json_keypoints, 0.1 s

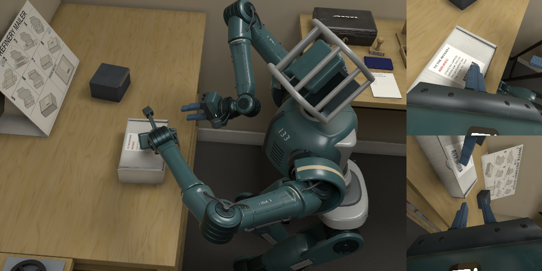R 409 -71 1000, 88 -23 -42, 43 -1 90, 30. L 507 1 951, 19 -69 -70, -96 -28 2, 0. Base. Camera 340 1041 2050, 1 -70 -72, -100 -5 3
{"right": {"points": [304.0, -43.5, 1051.0, 398.3, -70.6, 977.5, 420.0, -71.4, 1022.8]}, "left": {"points": [483.9, 83.4, 1035.7, 497.3, -1.8, 951.6, 516.5, 3.8, 951.3]}, "base": [0.0, 0.0, 0.000]}

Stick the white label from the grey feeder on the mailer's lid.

{"right": {"points": [304.3, -43.6, 1050.7, 398.6, -70.7, 977.2, 420.3, -71.4, 1022.5]}, "left": {"points": [482.8, 82.8, 1021.2, 495.5, -2.5, 937.1, 515.3, 3.3, 936.7]}, "base": [0.0, 0.1, 0.000]}
